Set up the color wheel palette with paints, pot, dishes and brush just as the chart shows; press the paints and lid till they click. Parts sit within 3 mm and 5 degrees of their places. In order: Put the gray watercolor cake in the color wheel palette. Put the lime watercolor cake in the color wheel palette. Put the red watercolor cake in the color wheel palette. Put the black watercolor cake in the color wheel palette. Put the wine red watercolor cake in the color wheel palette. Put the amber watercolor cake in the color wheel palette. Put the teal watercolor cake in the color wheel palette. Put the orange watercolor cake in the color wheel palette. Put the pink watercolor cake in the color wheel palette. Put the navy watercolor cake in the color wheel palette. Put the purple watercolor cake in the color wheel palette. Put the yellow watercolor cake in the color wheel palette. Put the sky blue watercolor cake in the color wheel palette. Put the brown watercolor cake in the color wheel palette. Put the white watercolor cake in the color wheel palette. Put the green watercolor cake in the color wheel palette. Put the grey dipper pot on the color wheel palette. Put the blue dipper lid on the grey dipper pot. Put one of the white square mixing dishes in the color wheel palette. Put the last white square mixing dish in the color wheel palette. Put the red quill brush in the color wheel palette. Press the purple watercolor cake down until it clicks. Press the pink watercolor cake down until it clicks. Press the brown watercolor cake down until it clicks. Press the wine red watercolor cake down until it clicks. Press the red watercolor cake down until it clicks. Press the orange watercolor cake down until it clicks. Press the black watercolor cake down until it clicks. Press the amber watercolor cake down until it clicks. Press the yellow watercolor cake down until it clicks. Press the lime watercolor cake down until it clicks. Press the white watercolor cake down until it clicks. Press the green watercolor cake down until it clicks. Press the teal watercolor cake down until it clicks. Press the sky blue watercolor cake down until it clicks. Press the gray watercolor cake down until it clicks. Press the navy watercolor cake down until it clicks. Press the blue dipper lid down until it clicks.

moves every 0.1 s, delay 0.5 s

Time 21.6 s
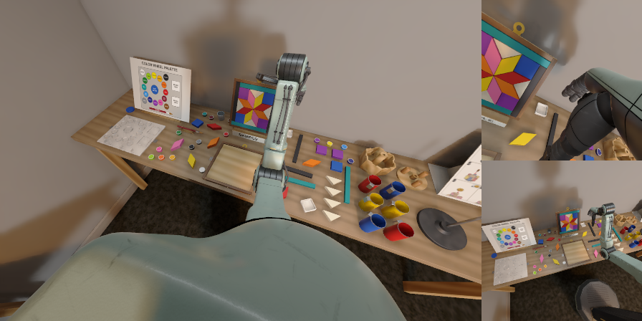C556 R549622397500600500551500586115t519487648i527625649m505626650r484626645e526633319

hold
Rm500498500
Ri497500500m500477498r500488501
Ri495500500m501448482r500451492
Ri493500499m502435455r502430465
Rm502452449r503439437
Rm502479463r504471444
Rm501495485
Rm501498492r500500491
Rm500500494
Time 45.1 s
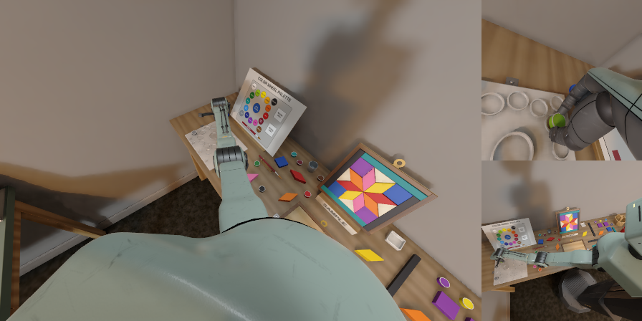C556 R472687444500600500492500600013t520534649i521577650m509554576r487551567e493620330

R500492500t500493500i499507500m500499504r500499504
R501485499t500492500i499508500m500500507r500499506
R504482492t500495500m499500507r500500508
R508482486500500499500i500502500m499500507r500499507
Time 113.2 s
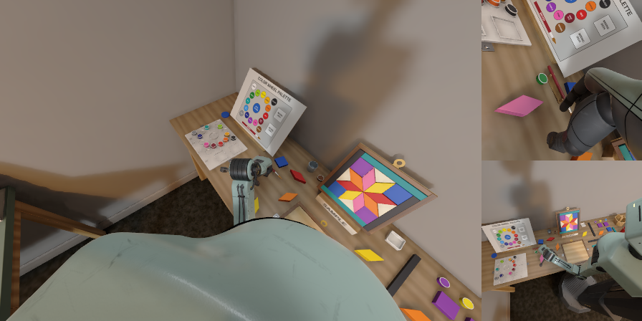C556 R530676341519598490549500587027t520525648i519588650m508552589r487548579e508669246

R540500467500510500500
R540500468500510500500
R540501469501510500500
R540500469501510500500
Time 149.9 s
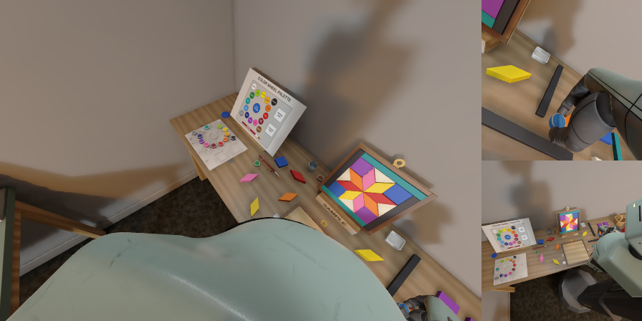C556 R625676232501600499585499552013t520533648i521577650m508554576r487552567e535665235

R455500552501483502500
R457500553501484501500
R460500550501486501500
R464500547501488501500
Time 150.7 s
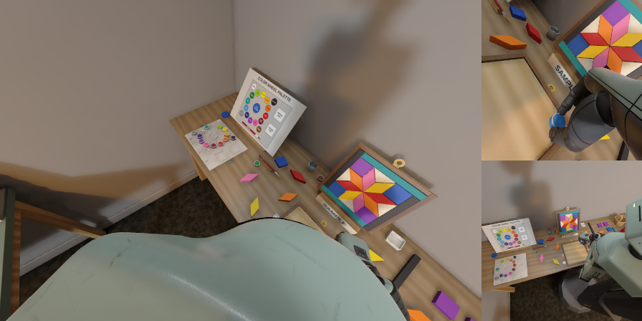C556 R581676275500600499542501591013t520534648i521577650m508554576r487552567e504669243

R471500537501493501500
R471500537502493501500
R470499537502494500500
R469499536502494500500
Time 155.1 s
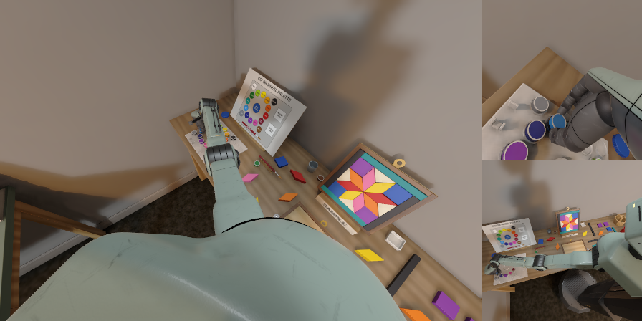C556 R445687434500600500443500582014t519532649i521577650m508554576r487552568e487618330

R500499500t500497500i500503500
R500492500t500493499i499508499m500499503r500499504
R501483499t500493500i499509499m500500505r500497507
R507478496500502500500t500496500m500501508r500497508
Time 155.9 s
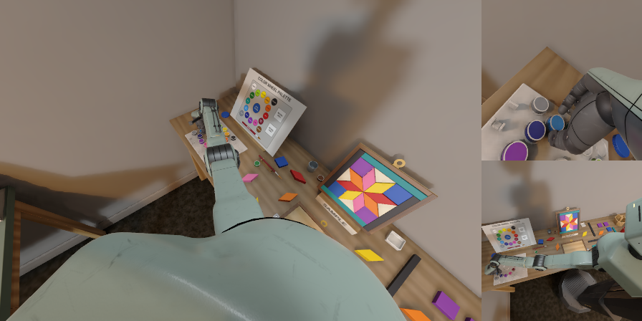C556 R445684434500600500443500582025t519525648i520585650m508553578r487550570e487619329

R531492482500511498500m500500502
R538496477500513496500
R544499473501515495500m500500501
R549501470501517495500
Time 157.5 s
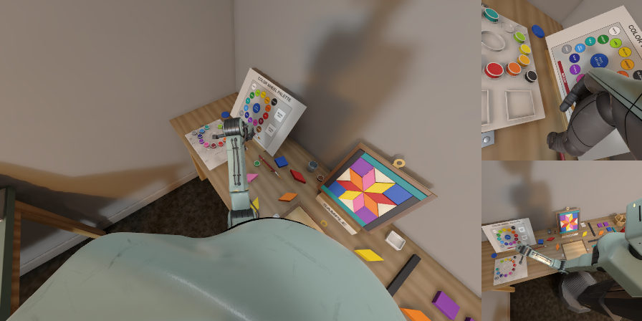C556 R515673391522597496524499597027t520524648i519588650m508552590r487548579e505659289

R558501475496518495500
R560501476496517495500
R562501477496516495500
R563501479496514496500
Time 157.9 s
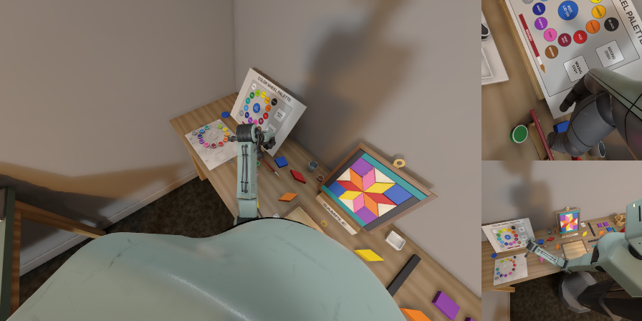C556 R539673378526595485551500586027t520524648i519588650m508552590r487548579e509661285

R563501481496512496500
R562505484496510496500
R558511487496507496500
R546518491497504497500
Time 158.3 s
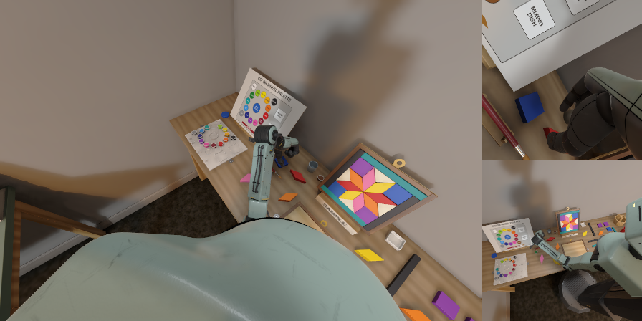C556 R565673366526593473571500570027t520524648i519588650m508552590r487548579e516660284

R532524495498502497500
R517522498
R506517499
R502510500
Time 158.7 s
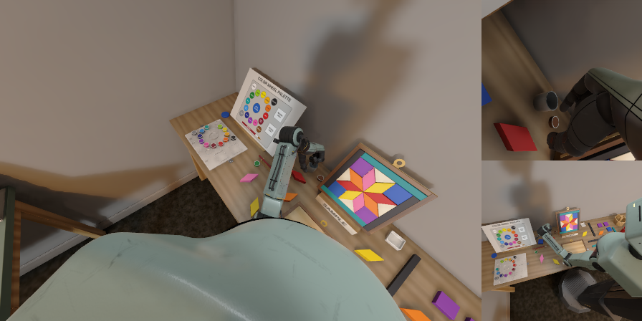C556 R588675359525590465581501559027t520524648i519588650m508552590r487548579e523659286

R501504500
hold
hold
R503508496
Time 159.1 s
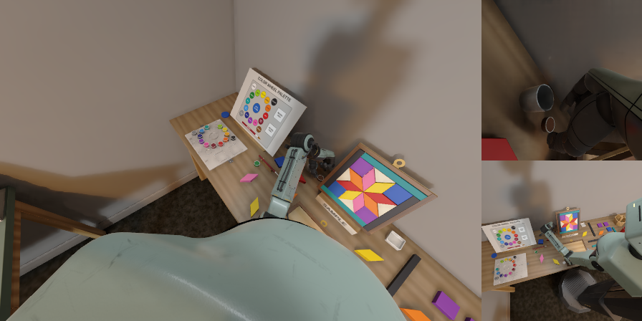C556 R600683357526589462582500557027t520524648i519588650m508552590r487548579e527658285

R507516493t500504500i500496500
R506515494
R503509496i501496500
R501504498t500503500i501496500
Ri500496500
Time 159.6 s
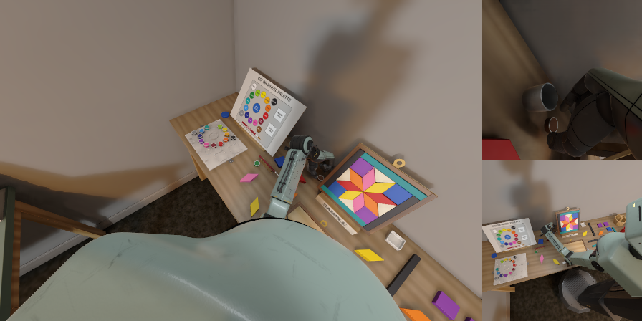C556 R600685357527588462582500557027t520524648i519588650m508552590r487548579e527659284

Rt500503500i500496500
Rt500503500i500495500
Rt500504500i500495500
hold
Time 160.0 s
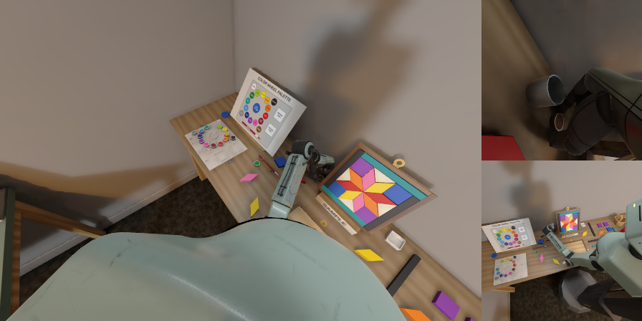C556 R602691355527588462582500557021t519528648i520584650m508552590r487548579e527660282

Rt500503500i501494500
Rt500503501i501494500
Rt500499500i500497499
Rt500505499i501492498m500500499r500500499
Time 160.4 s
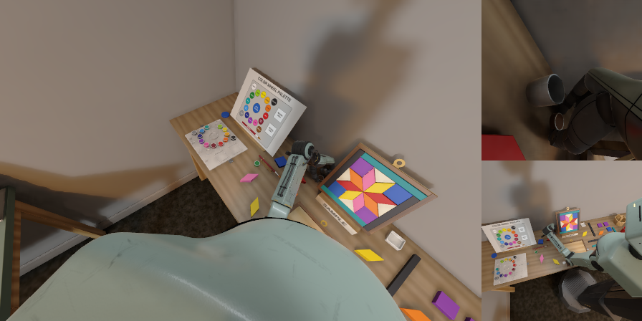C556 R602691355527588462582499557017t519531648i520581650m508552590r487548579e527660282

Rt501511497i502487496m500499496r500500496
Rt502516496i502485496
Rt502515496m500500496r500500496
Rt502515496i503484496m500500496r500500497
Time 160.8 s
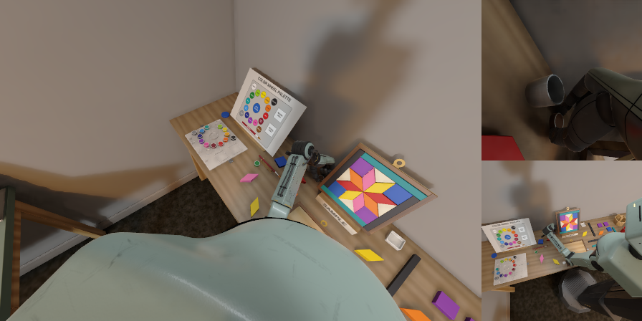C556 R602690355527588462582499557014t519533649i520579651m508552590r487548579e527660282

R499496500m500500496r500500497
R498488500499499501500m500500496r500501497
R495478501t501513497i501487496m500500496r500501497
R489472500500498500500t501508498i500492497m500500496r500501497
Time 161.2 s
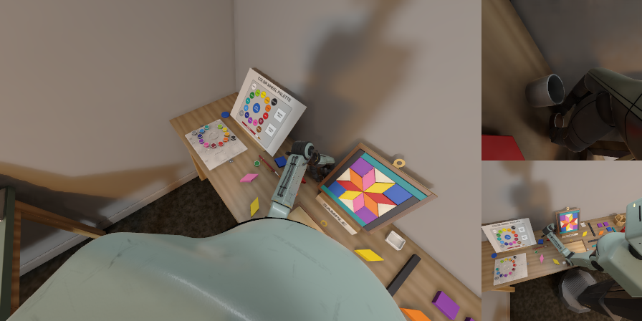C556 R602691355527588462582499557012t519534648i521577650m508551586r487548576e527660282

R481473500500497500500t501507499i500492498m500500497r500501497
R474478500499495500500m500501498
R469487501499493500500t502509498i502490498m500501498r500501498
R467494502500492500500t502511497i502489497m500502498r500502499
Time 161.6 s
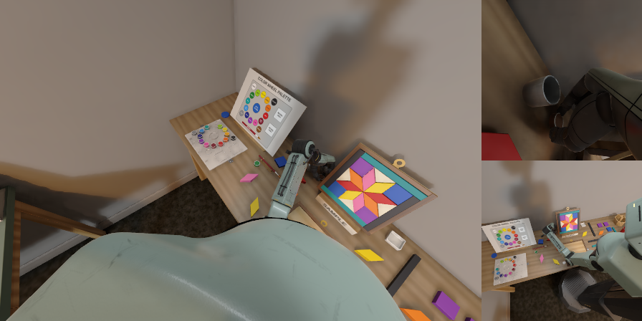C556 R601685355527588462582500558012t519534648i521577650m508552581r487549572e527660282

R472498503500493501500t502513497i502488497
R479500503499494501500t502514496i502486496
R489500502t501513497i501488497
Rt501508498i500493498r500500499
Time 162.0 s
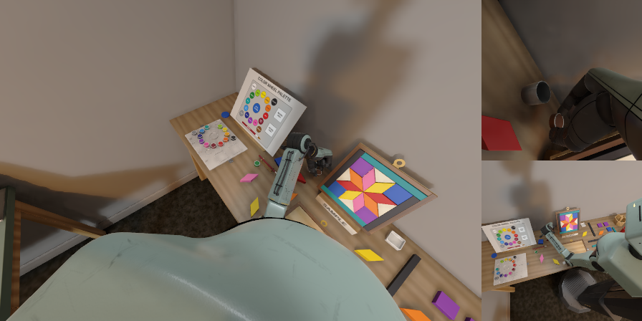C556 R592676355530588464578500563013t519533649i520577650m508552577r487550569e525660282

Rt501507498
Rt501507499i501493498r500499500
R499500501m500500501
B497500505
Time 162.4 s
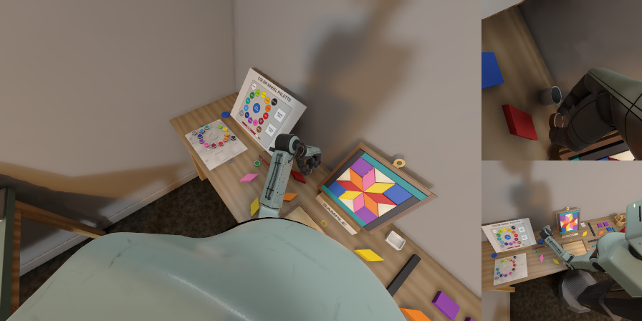C556 R581675356533588467571500571013t520534648i521577650m508554576r487552568e520662279

R500500500 B493500514
B488500524
R498499499 B484500534
B480499543
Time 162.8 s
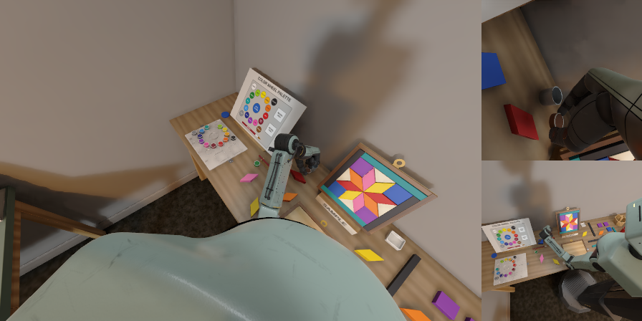C556 R581675356533588466571500571014t520533649i521577650m508554576r487552567e520662279

B476499551
B473499555
R499499500 B471498560
R499499500500499500500 B470498563
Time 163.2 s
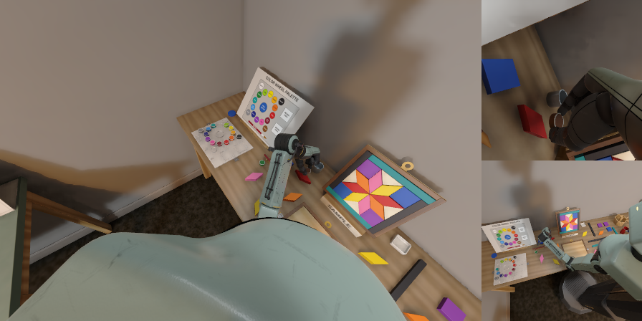C556 R581675356533588466571501570014t520533649i520577650m508554577r487551568e520662279

B470498562
B470498561
B471498559
B473498555
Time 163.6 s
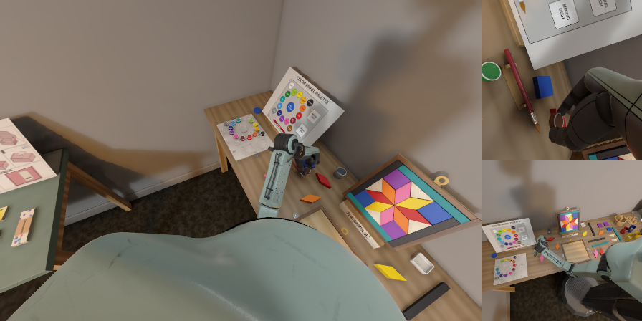C556 R581675357533588466571500570014t520533649i520577650m508554577r487551568e520662279

R501500500501500500500 B476499549
B479499542
Rt501508498 B483499535
R501501500 B487499526
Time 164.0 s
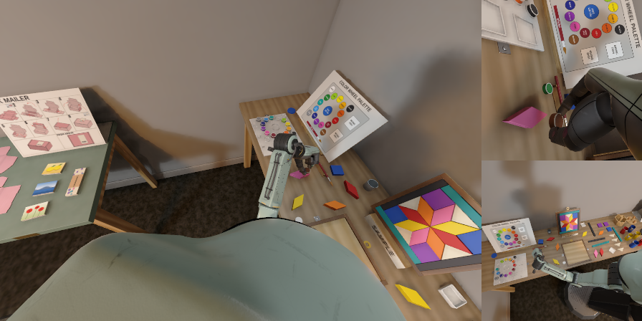C556 R581675357533588466570500571014t520533649i520577650m508554577r487551568e520662279

B492500516
R502501499t501507498r500500501
hold
hold
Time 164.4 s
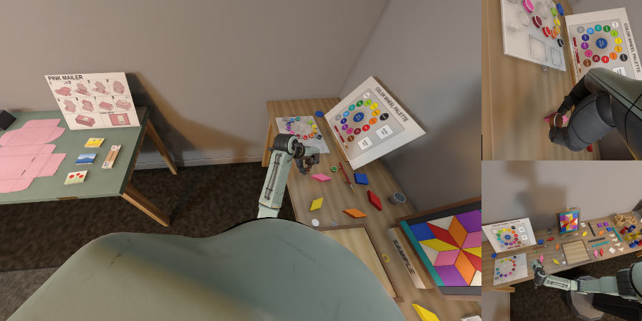C556 R581675357533588467570500571014t520533649i520577650m508554577r487551568e520662279

hold
R499499500
hold
hold
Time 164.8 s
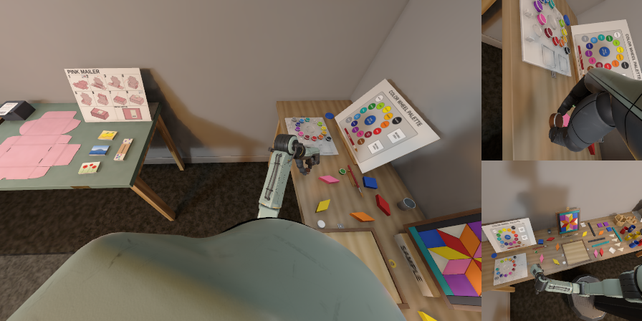C556 R582675356533588467570500571013t520533648i520578650m508554577r487551568e520662279

R500493501
R500487503500498500500
R501491512500493500500
R502498521500488500500
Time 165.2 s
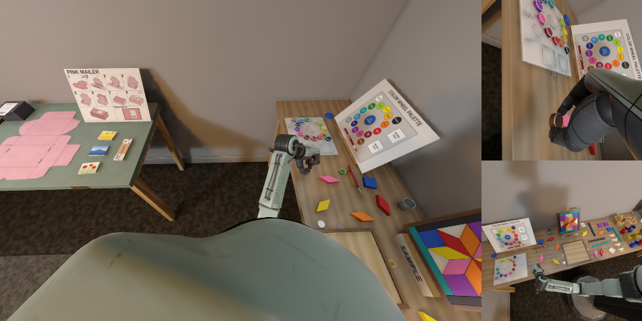C556 R581675357533588467570500571014t520533648i520577650m508554577r487551569e520662279

R502501530500483500500t501508498
R503502536500480500500t501510498i501491498r500500499
R503503538501478500500t501511498i501489498
R504504539501477500500t502513497i502488497m500500499
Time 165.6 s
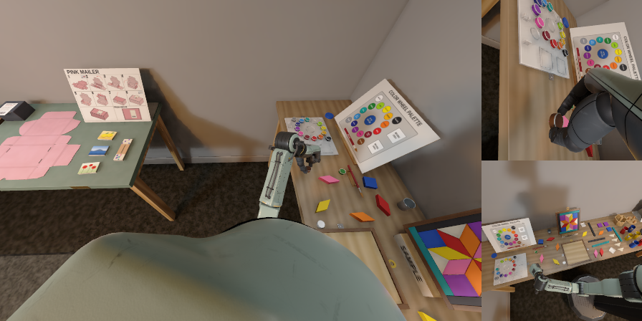C556 R582672359535588469567500574014t520533648i520577650m508554577r487551569e521662281

R504504539501477500500t501514497i502486496
R504504539501477500500t502515496i503484495r500501500
R504505539501477500500
R504505539501477501500t502516496i502485496
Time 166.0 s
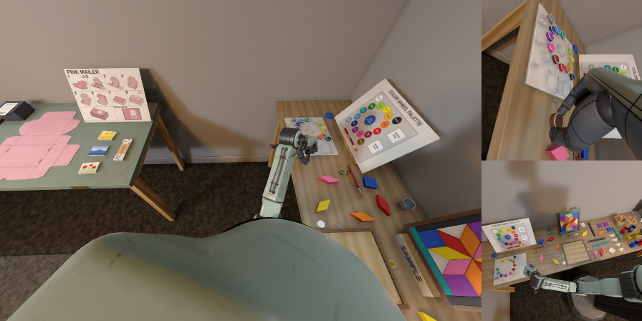C556 R583673374542588479543501590013t520534648i520578650m508554577r487551568e523659285

R505505539502477501500
R505507539502477500500
R504511536501479500500
R504513531501482501500
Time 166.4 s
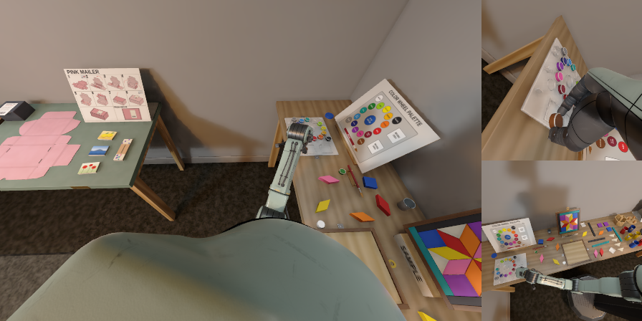C556 R585675390547588492514501599013t520534648i521577650m509554576r487552568e527656290

R503517522502487501500
R502519512502492500500
R500516505501496500500
R500509501
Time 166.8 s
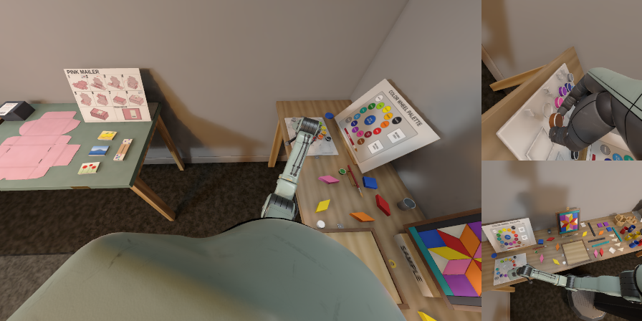C556 R587678408547588508480501598013t520534648i520577650m509554576r487552568e534649299

Rt501513496i502487496
Rt501508498i501492498r500500499
R500500500t501507498i501493498
Rm500500501r500499500
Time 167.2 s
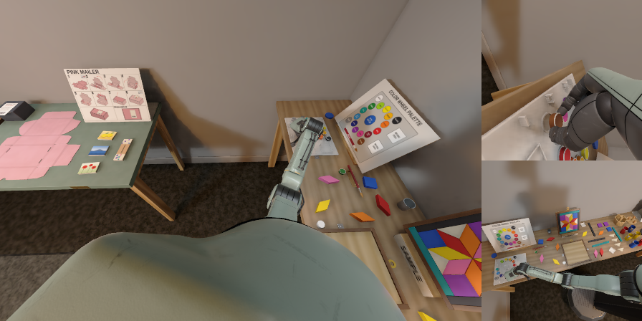C556 R588685417544588516464501593013t520534648i520577650m509554576r487552568e539643304

R500501500t501505499i501495499
R501503500t500502500i500498500m500500501r500500501
R502505499t500499500i499500500m500500499r500501500
Ri500500499m500500499
Ri500501500
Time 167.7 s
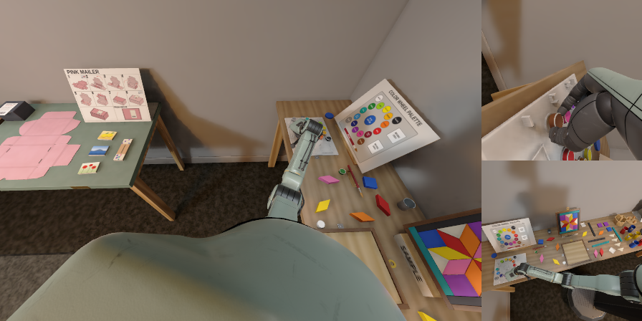C556 R588687417544588517464500593013t520533648i520578650m509554576r487552567e539643304

Rt500499500i500501500
R500499500t500497500i499503500
R500492500t500493500i499507500m500499504r500498503
R500484498500501500500t500492500i499508500m500499507r500497507
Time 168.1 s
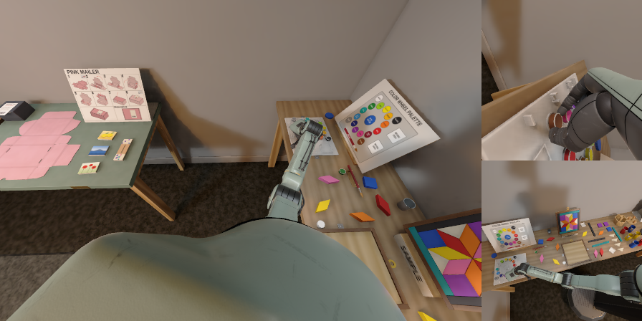C556 R588688417544588517464500593015t520532649i520578651m509554576r487552568e539643304

R500479490500504501500t500496500m499501508r500497508
R499479480499509503500m499500507r500498508
R500483469499514504500m500500503r500499505
R501488461498517505500m500500503r500500504
